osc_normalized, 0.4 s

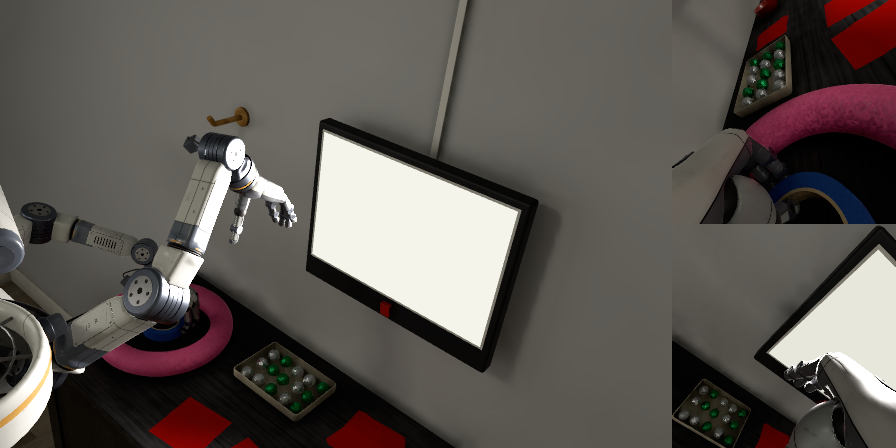R 466 -294 500, 0 0 -100, 100 0 0, 96, tips 15 -12 123, 21 106 124, 4 106 125, -13 107 122, -28 104 102. L 505 15 43, 0 0 -100, -36 93 0, 8, tips 14 -37 123, 20 -60 125, 2 -58 125, -12 -53 121, -28 -56 109. Camera -275 -1045 1116, 70 52 -49, 64 -76 10

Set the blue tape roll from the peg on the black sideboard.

[0.000, 0.000, 0.000, 0.000, 0.000, 0.000, -1.00, 0.000, 0.000, 0.000, 0.000, 0.000, 0.000, 0.000, 0.000, 0.000, 0.000, 0.000, 0.000, 0.000, 0.000, 0.000, -0.002, 0.000, -0.144, -0.082, -0.012, -0.001, 1.00, 0.000, 0.000, 0.000, 0.000, 0.000, 0.000, 0.000, 0.000, 0.000, 0.000, 0.000, 0.000, 0.000, 0.000, 0.000]
